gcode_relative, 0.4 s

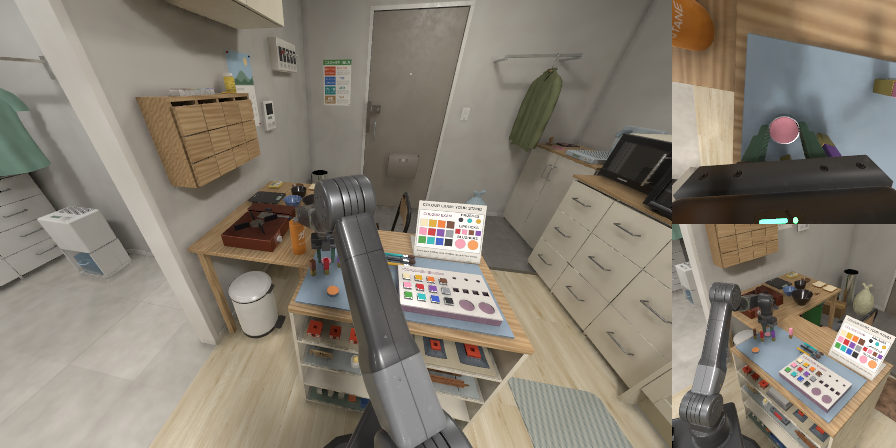R 455 500 32, 0 0 -100, 64 -77 0, 42. Base. Camera -96 55 639, 69 50 -52, 58 -81 0

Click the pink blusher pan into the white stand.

G91 G1 X-0.4 Y-1.0 Z30.3 A0.0 B0.0 C0.0 S32.0
